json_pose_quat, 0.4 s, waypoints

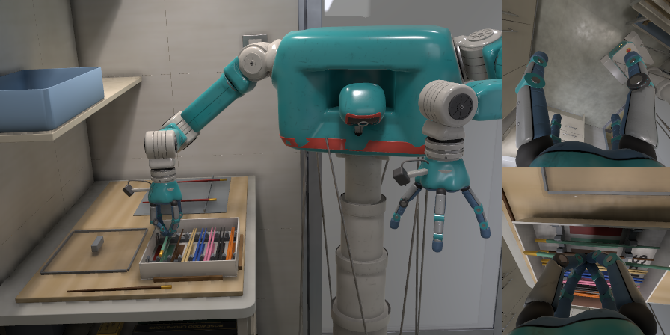R 346 -420 864, 10 4 -99, -91 41 -8, 4, tips 0 -8 122, 9 0 123, 0 9 122, -9 0 123. L 503 204 1011, 0 0 -100, 0 -100 0, 126, tips 0 73 123, 73 0 123, 0 -73 123, -73 0 123. Base. Camera 1394 208 1387, -89 -34 -29, -35 94 -4
{"right": {"position": [0.346, -0.420, 0.864], "rotation": [0.054, -0.543, 0.838, -0.011], "gripper": 0.004, "thumb": [0.000, -0.008, 0.122], "index": [0.009, 0.000, 0.123], "middle": [0.000, 0.009, 0.122], "ring": [-0.009, 0.000, 0.123]}, "left": {"position": [0.503, 0.204, 1.011], "rotation": [0.000, 1.000, 0.000, -0.001], "gripper": 0.126, "thumb": [0.000, 0.073, 0.123], "index": [0.073, 0.000, 0.123], "middle": [0.000, -0.073, 0.123], "ring": [-0.073, 0.000, 0.123]}, "base": [0.000, 0.000, 0.000]}

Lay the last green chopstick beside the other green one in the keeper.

{"right": {"position": [0.347, -0.419, 0.837], "rotation": [0.076, -0.546, 0.834, -0.015], "gripper": 0.000, "thumb": [0.000, -0.001, 0.118], "index": [-0.002, 0.000, 0.116], "middle": [0.000, -0.001, 0.116], "ring": [0.003, 0.000, 0.116]}, "left": {"position": [0.503, 0.204, 1.010]}}
